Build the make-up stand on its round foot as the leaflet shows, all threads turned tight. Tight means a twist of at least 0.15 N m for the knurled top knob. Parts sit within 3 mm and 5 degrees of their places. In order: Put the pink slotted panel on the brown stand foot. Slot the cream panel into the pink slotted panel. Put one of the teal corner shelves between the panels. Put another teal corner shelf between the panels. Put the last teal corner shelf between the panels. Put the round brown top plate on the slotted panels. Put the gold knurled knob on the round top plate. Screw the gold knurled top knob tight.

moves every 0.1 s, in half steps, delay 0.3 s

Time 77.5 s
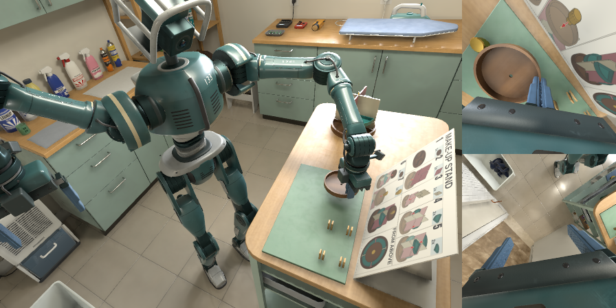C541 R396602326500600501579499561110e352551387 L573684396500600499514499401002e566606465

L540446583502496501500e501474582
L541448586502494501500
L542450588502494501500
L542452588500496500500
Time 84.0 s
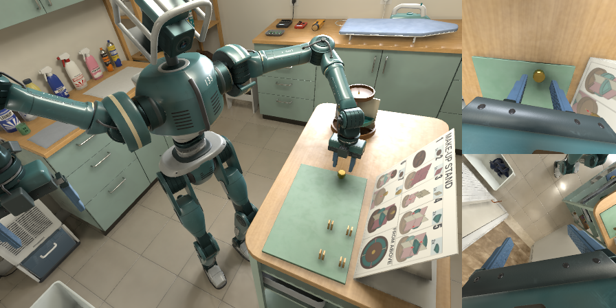C541 R396602326500600501579499561110e352552387 L577687427499600499582500442046e568603496

L498512499
L499526497
L499536497
L500540500
L500534500501498498500
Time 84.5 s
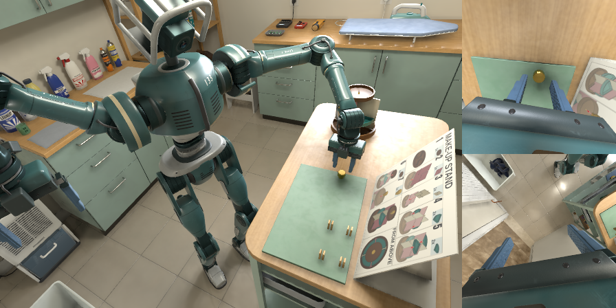C541 R396602326500600501579499561110e352552387 L577688427499600499582500442046e568603496

L500522500
L500510500500500500500
hold
hold
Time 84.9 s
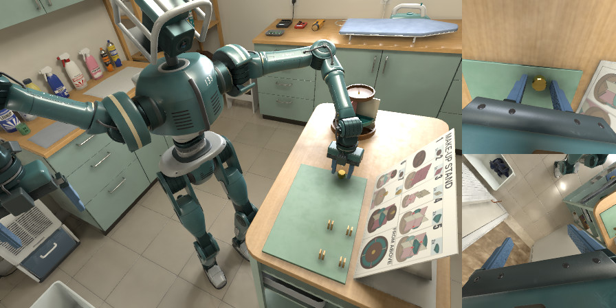C541 R396602326500600501579499561110e352552387 L577696427500600499582500443046e569606493

L500500500500500500460
L500500500500500500460
L500500500500500500460
L500500500500500500466
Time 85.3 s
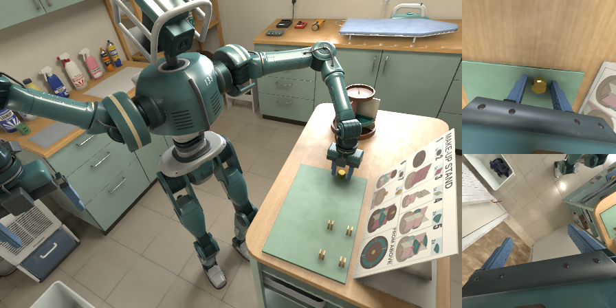C541 R396602326500600501579499561110e352552387 L577697427500600499582500443046e569606492

hold
hold
hold
hold
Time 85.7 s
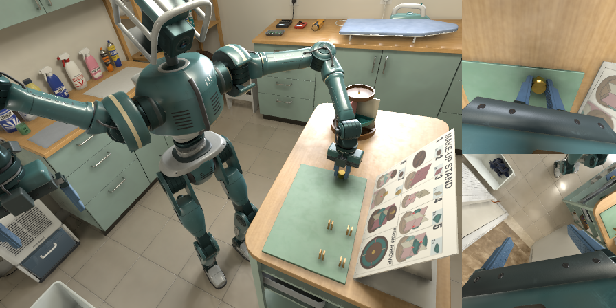C541 R396602326500600501579499561110e352552387 L577697427500600499582500443026e569606492

L500480500
L500458500500498500500
L504436506500492500500
L508420518500484500500
L514410529500474500500e491470548
L520410541502466501500
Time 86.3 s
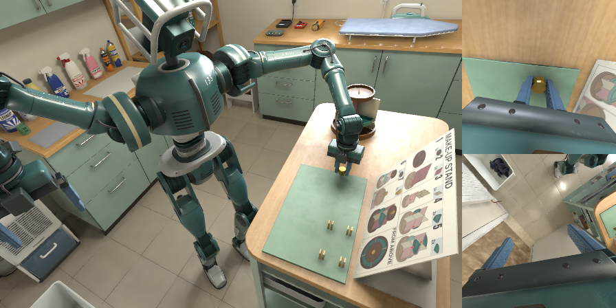C541 R396602326500600501579499561110e352552387 L577691427500600499583500444026e569605494

L526418554501464503500
L529424561500464500500
L533430567500464500500
L535436573502462501500
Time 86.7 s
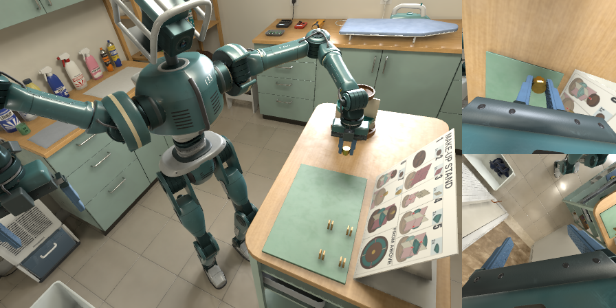C541 R396602326500600501579499561110e352552387 L581671435500600499593499463026e567599505

L537442578502462501500
L538446581502464501500
L540452581500464500500
L541456584500464500500
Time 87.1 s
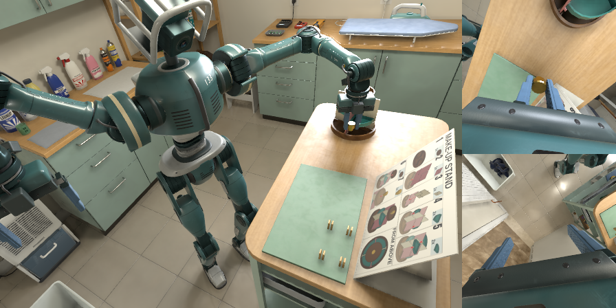C541 R396602326500600501579499561110e352552387 L588656450500600499600500490026e562600519

L542462586502464501500
L542466588503464499500
L544474589501464498500
L543484591500464500500
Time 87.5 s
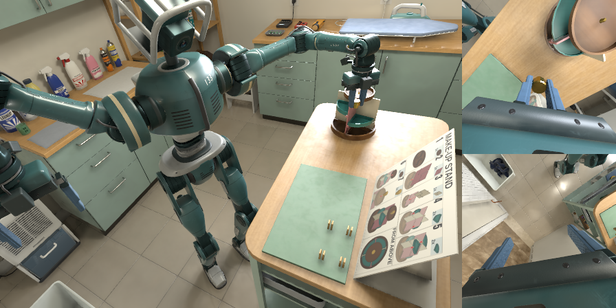C541 R396602326500600501579499561110e352552387 L598645471500600499598501522026e555604531

L543498591502464501500
L540514583503466499500
L530530560501476498500e489514511
L519538538501486498500e490514509
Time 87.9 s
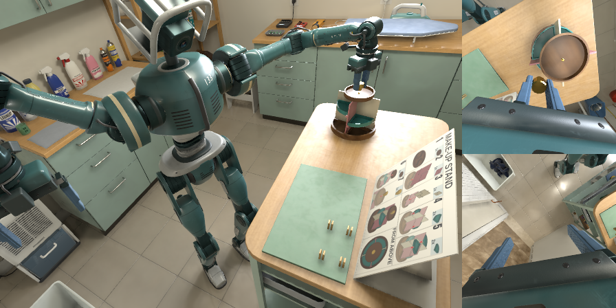C541 R396602326500600501579499561110e352552387 L606641489500600498589501545026e552606536

L510530519501492498500e496508505
L503520508500496500500
L501512503
L502504501
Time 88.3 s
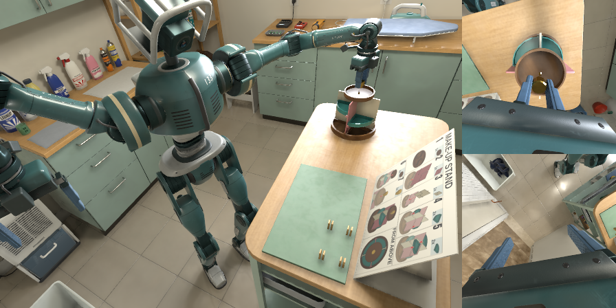C541 R396602326500600501579499561110e352551387 L612648501501600499580500559026e549609539

hold
hold
L499506497
L497514497
L498516499
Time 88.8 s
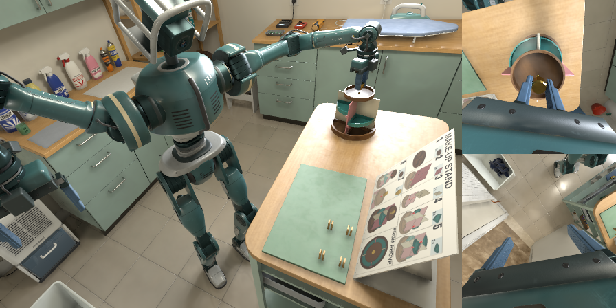C541 R396602326500600501579499561110e352552387 L612649502500600499580500560026e549609539

L498512499
L500512500
L500510500
L499506502
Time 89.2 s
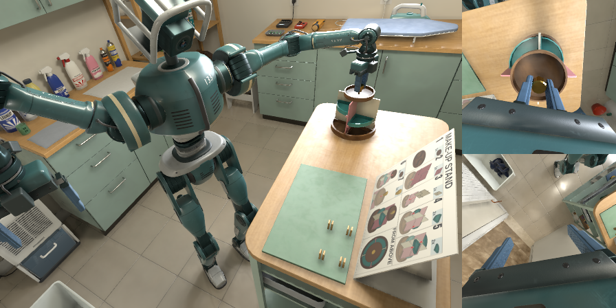C541 R396602326500600501579499561110e352552387 L612652501500600499580500560026e548609539

hold
hold
L500500500500544500500
L500500500500590500500
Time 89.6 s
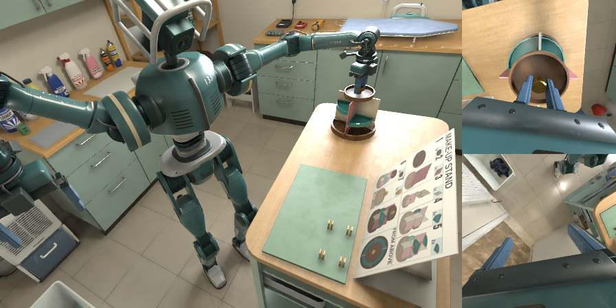C541 R396602326500600501579499561110e352552387 L612654501501600499580500560026e548610539

L500500500500604500500
L498500499500604500500e498508499
L498500499500606500500
L500500500500606500500
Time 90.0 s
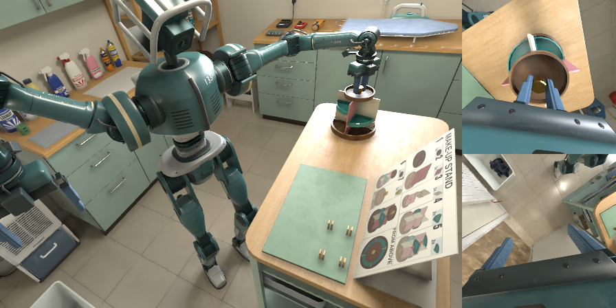C541 R396602326500600501579499561110e352552387 L612654501500600499598500520026e548609539

L500500500500606500500
L500500500500606500500
L500500500500606500500
L500500500500606500500e498506499
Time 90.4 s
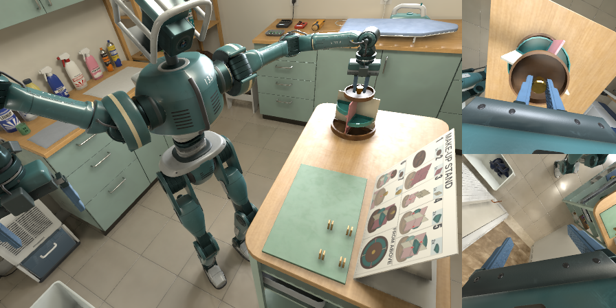C541 R396602326500600501579499561110e352552387 L612654501500600499588499452026e548610539

L498500499500606500500
L500500500500606500500
L499500502500606500500
L499500502500606500500
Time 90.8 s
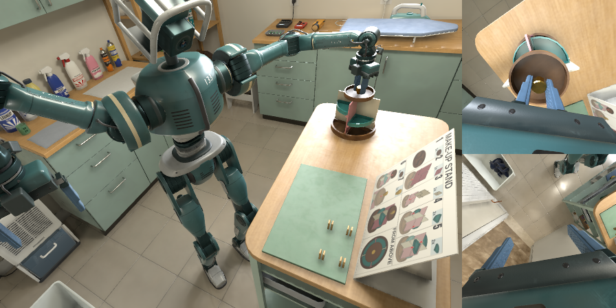C541 R396602326500600501579499561110e352552387 L612654501500600499525499403026e548609539

L500502500500606500500
L500502500500606500500e498506499
L500502500500606500500
L500502500500606500500
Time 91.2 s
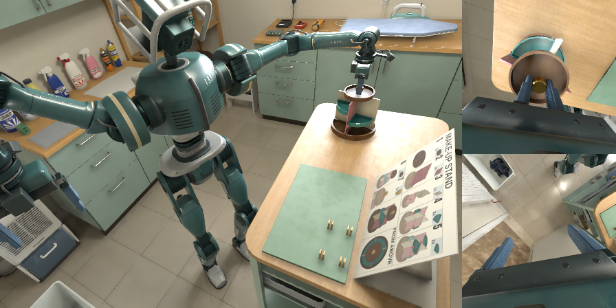C541 R396602326500600501579499561110e352552387 L612654501500600499447499415026e548609539

L499502502500606500500
L499502502500606500500
L500502500500606500500
L500502500500606500500e498506499
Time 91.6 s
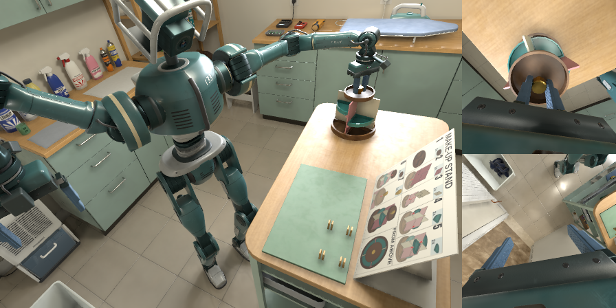C541 R396602326500600501579499561110e352552387 L612654501500600499402500480026e548609539

L500502500500606500500
L500502500500606500500
L500502500500606500500
L500502500500606500500
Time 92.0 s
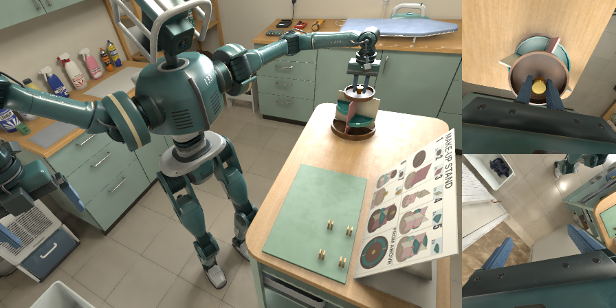C541 R396602326500600501579499561110e352552387 L612654501500600500418501558026e548609539

L500502500500606500500e498506499
L500502500500598500500
L500502500500562500500
hold
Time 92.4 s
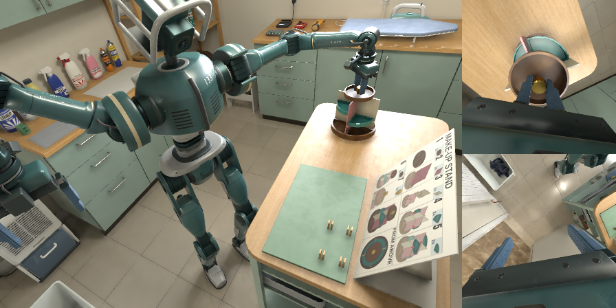C541 R396602326500600501579499561110e352552387 L612654501501600499486501599026e548608540

hold
hold
L500502500500500500510
L500502500500500500506
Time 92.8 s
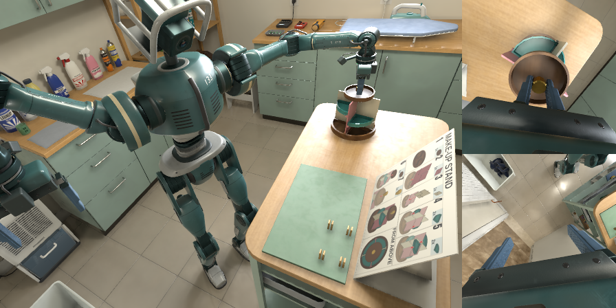C541 R396602326500600501579499561110e352552387 L612654501501600500533500594026e548609539

hold
hold
L500498500498474499500
L500500500498430499500
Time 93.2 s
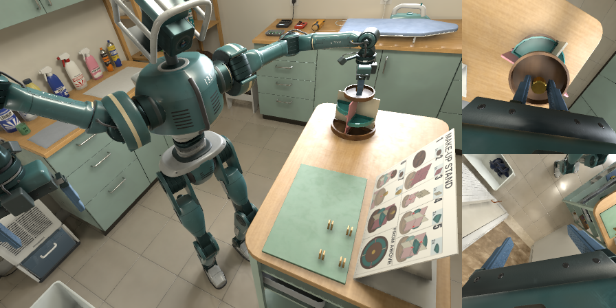C541 R396602326500600501579499561110e352552387 L612654501501600500534500594032e548609539

L500500500500402500500
L500500500500394500500
L500500500500394500500e501504498
L500500500500394500500
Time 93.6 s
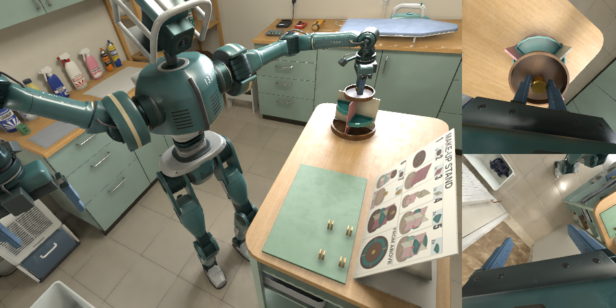C541 R396602326500600501579499561110e352552387 L612654501501600499499501600032e548609540

L500500500498392499500
L500500500498392499500
L500500500500394500500
L500500500500394500500e502506496
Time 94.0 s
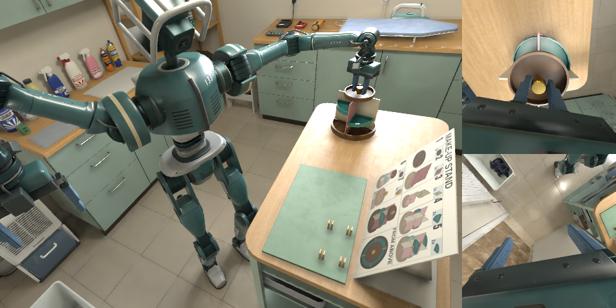C541 R396602326500600501579499561110e352552387 L612654501501600500434501575032e548609539

L500500500500392500500
L500500500498392499500
L500500500500394500500
L500500500500394500500
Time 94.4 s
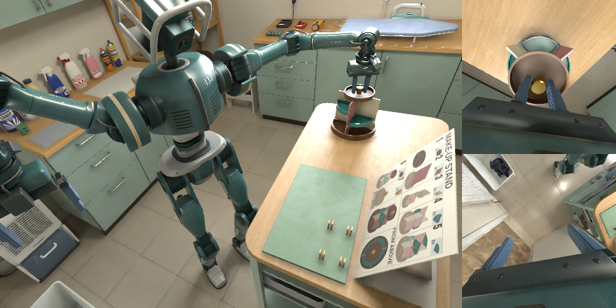C541 R396602326500600501579499561110e352552387 L612654501501600500400501492032e548609539

L500500500500392500500e498504499
L500500500500392500500
L500500500498394499500
L500500500500394500500
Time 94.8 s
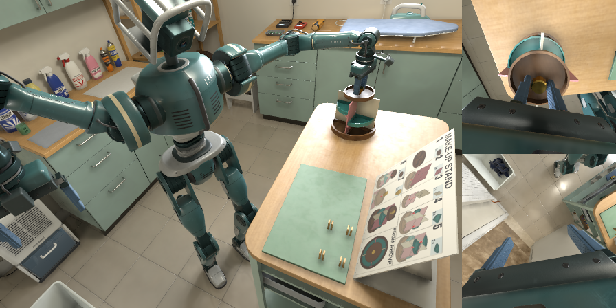C541 R396602326500600501579499561110e352552387 L612654501500600500430500428032e548609539

L500500500500392500500e501504498
L501500498500392500500
L500500500500394500500
L500500500500394500500
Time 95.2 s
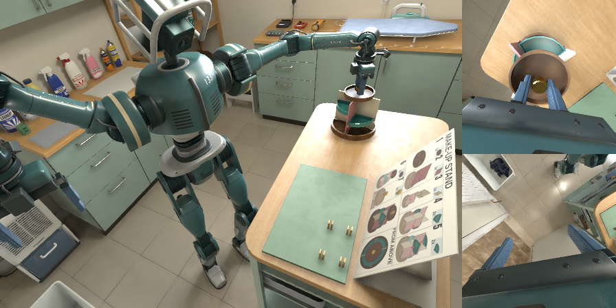C541 R396602326500600501579499561110e352552387 L612654501500600499516499401032e548609539

L500500500500394500500
L500500500500392500500e498506499
L500500500500392500500
L500500500500394500500
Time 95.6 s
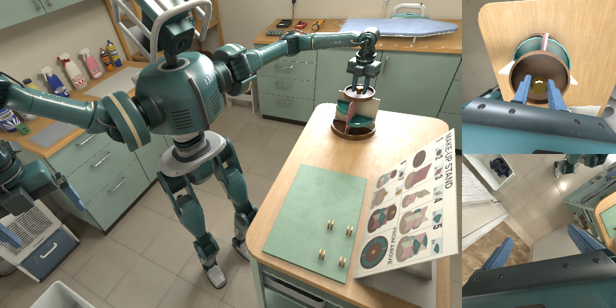C541 R396602326500600501579499561110e352552387 L612654501500600499577499436032e548609539

L500500500500394500500
L500500500498392499500e500504500
L500500500498418499500
L500500500500462500500
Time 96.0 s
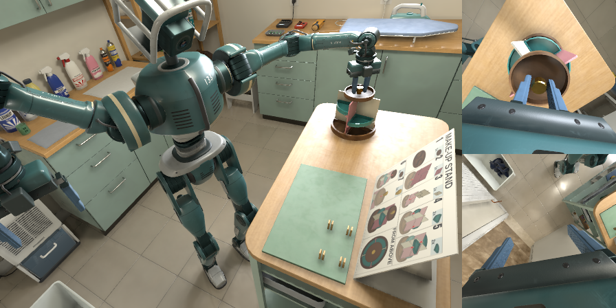C541 R396602326500600501579499561110e352552387 L612654501500600499599500513032e548609539

hold
hold
L500500500500500500468
hold
